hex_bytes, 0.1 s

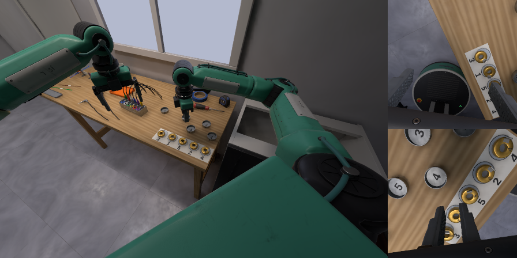R -36 421 444, 0 100 -1, 25 -1 -97, 20. L -267 312 412, 0 100 0, 88 0 48, 110. Camera 553, 0 75 66, 100 0 0

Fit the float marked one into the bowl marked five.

72A80F88980880C6FDD0C8007FF800800800800000
